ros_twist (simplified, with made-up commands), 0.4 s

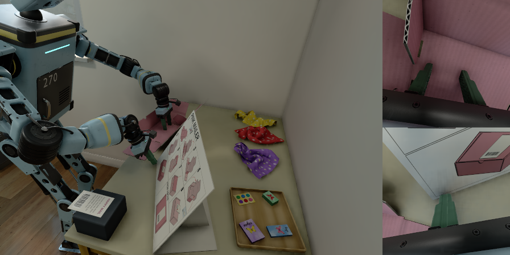R 543 -155 24, 50 2 -87, 1 -100 -1, 0. L 554 173 16, 19 -6 -98, -30 -95 0, 51. Base. Camera 706 -896 652, -1 86 -51, 100 5 7

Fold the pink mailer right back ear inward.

right_twist: {linear: {x: 0.061, y: 0.016, z: 0.000}, angular: {x: 0.00, y: 0.00, z: 0.00}}
right_gripper: {position: 0.000}
left_twist: {linear: {x: 0.000, y: 0.000, z: 0.000}, angular: {x: 0.00, y: 0.00, z: 0.00}}
left_gripper: {position: 0.050}
cmd_vel: {linear: {x: 0.000, y: 0.000}, angular: {z: 0.000}}
